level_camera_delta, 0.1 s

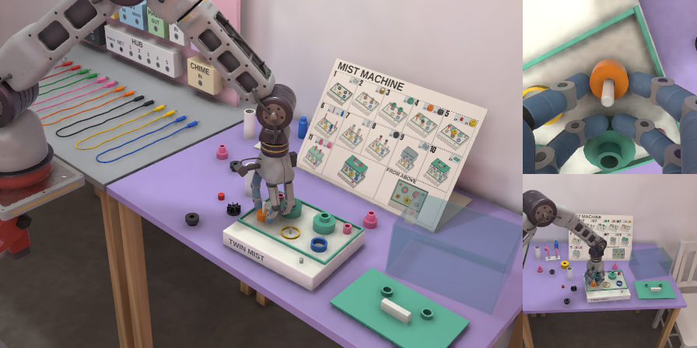R 44 812 1152, 0 100 -2, -46 2 89, 28, tips 19 -22 147, 18 22 147, -18 9 142, -18 -10 143. Base. Camera 1634, 1 53 85, 100 -3 0

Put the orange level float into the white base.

R501500501500500500507t500497500i500503500m500513503r500488503 B500500500
